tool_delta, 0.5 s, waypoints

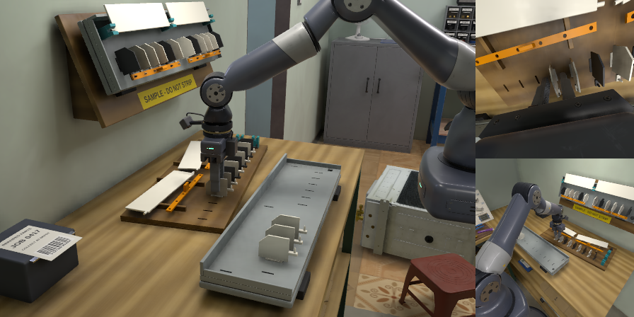R -41 422 981, 0 100 0, 22 0 98, 23. Base. Camera 467, 1 34 94, 100 -2 0

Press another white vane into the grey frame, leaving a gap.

R500499509500500500477 B500500500
